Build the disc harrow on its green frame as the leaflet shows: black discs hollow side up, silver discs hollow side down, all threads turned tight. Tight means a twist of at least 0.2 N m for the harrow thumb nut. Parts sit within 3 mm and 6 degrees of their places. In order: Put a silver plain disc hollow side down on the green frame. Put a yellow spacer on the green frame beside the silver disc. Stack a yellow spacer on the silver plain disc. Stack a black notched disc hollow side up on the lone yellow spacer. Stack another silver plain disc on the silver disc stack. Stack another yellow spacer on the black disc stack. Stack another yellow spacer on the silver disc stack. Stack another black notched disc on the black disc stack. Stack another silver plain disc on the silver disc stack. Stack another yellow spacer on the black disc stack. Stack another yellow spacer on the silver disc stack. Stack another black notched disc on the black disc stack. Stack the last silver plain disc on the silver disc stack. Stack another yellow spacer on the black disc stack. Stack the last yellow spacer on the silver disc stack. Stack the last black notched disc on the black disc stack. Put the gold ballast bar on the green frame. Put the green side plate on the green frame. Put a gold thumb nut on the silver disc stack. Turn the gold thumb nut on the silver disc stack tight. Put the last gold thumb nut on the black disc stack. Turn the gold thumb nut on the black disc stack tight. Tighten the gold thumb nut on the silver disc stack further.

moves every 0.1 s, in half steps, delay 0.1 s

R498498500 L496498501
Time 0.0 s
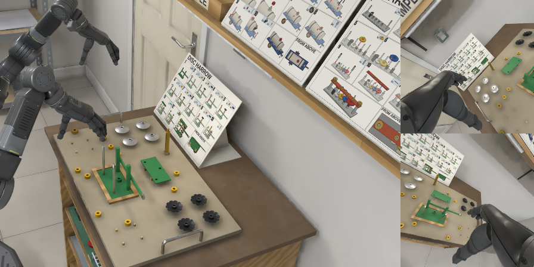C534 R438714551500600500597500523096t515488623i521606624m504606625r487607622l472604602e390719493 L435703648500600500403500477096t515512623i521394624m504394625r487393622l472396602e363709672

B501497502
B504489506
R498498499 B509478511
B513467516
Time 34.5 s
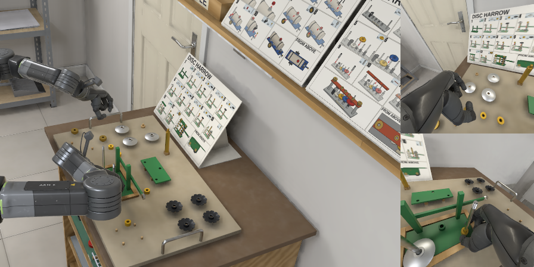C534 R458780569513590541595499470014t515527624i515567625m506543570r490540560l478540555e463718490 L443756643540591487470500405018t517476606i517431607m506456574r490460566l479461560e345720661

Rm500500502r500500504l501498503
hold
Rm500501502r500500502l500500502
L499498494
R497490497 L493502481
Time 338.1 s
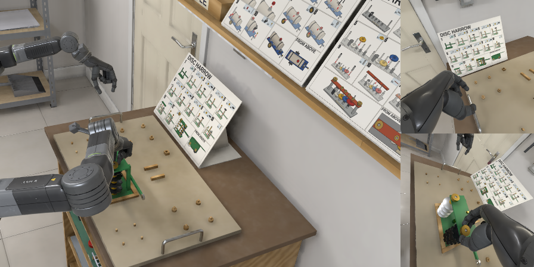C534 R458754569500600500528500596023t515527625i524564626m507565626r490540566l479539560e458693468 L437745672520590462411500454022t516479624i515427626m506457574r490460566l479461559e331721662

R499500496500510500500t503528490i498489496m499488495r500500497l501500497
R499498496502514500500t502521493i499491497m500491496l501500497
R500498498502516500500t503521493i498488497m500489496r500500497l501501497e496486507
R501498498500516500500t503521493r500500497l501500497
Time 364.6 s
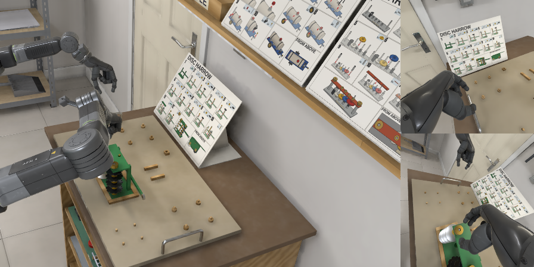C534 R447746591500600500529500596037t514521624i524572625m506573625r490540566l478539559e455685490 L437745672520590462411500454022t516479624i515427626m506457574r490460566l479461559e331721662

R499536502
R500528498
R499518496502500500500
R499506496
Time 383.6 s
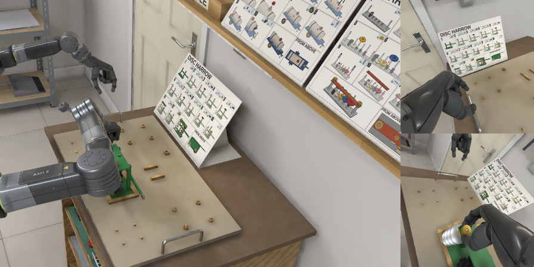C534 R446754593499600501545500589018t512530624i524562625m507565625r490540560l479540554e460701494 L437745672520590462411500454022t516479624i515427626m506457574r490460566l479461559e331721662

R501498496500518498500t508529488m499485494r500501498l500501498
R501496496500518498500
R501496498500518500500
R501498498500518500500t509529488r499501499l500501499
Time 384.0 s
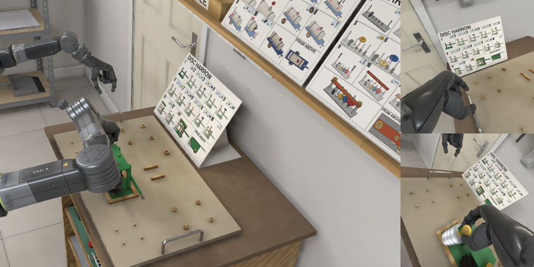C534 R446754593500600500555500583018t512531624i525561625m507565625r490541558l478541552e460700496 L437745672520590462411500454022t516479624i515427626m506457574r490460566l479461559e331721662

R501498496500516500500
R501498496500512500500
R501496498500510500500t510529488m499484493r500501499
R501496498500508500500
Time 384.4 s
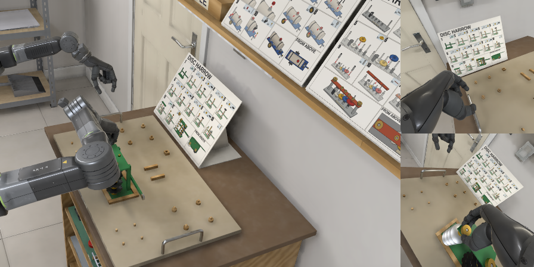C534 R446754593500600501563500577018t512531624i525561625m507565625r490541557l478542551e459699498 L437745672520590462411500454022t516479624i515427626m506457574r490460566l479461559e331721662

R501498496500506500500
R501498496500506500500
R501498496500508500500
hold
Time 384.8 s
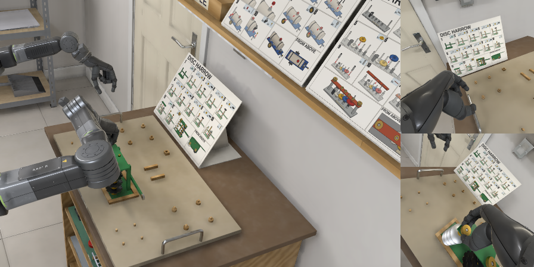C534 R446754593499600501566500575018t513530624i525562625m507565625r490542556l478542551e459699499 L437745672520590462411500454022t516479624i515427626m506457574r490460566l479461559e331721662

R501496496500506500500t511529488i496485494r500501499
R501496498500508500500
R500498498498508500500
R499498496500506500500
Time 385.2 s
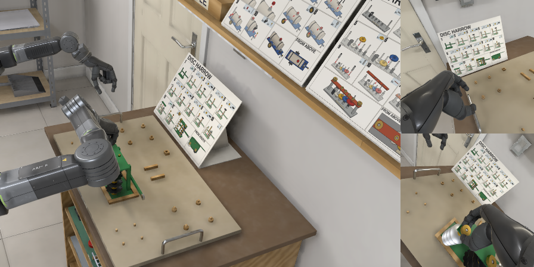C534 R446754593499600501570500572018t515530624i524562625m507564625r490543556l478542551e458698500 L437745672520590462411500454022t516479624i515427626m506457574r490460566l479461559e331721662

R499496496500506500500
hold
hold
hold
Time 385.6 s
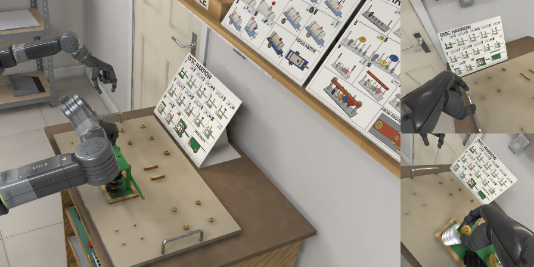C534 R446754593499600500572500570018t515530624i524562625m507564625r490543556l478542551e458698501 L437745672520590462411500454022t516479624i515427626m506457574r490460566l479461559e331721662

Rt506517495i498491497m499492497
Rt501502500i500499500m500499500
Rt500499500i500501500m500501500
Rt500499500i500502500m500501500
Rt501499500i500502500m500502500
Rt501498500i500502500m500502500
Rt501494500i499506500m500506500r500499502l500499501
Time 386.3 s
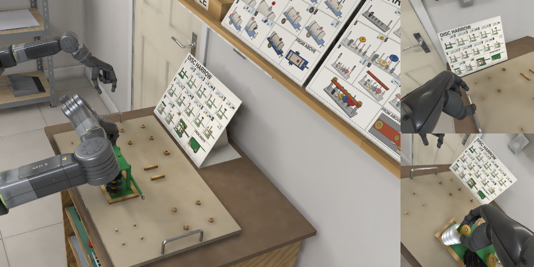C534 R446754593499600500572500569024t514527625i525565626m507567626r490543556l478542551e458698501 L437745672520590462411500454022t516479624i515427626m506457574r490460566l479461559e331721662

R500498498t500495500i499507500m500504500r500498506l500500503
Rt500497500i499504500m500502500r500500505l500499504
Rr500499503l501497504
Ri500499500r500500502l501498505
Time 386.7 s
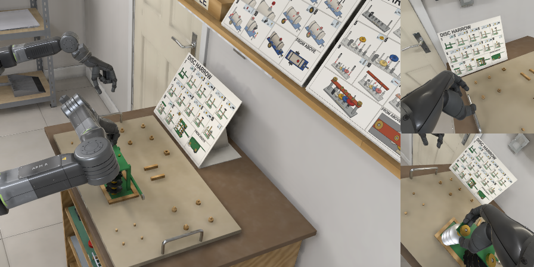C534 R446754593499600500572500569034t515523625i523572626m507571626r490542561l478541555e458698501 L437745672520590462411500454022t516479624i515427626m506457574r490460566l479461559e331721662

R499498496500498500500r500500502
R499498496500482500500r500500502
R500498498500458500500r500500502l500500501
R500498498502440500500r500500502l500500501
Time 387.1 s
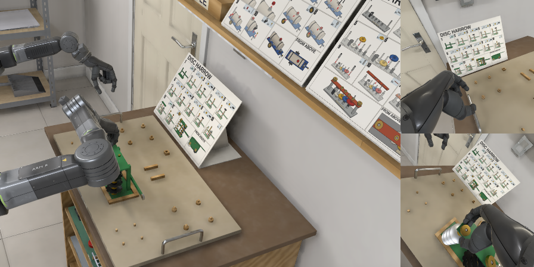C534 R446754593499600500568500573034t515522625i524571626m507571625r490541563l479539559e458698500 L437745672520590462411500454022t516479624i515427626m506457574r490460566l479461559e331721662

R499498496502432500500r500500502
R501498496502444500500
R500496498502472500500r500499501
hold
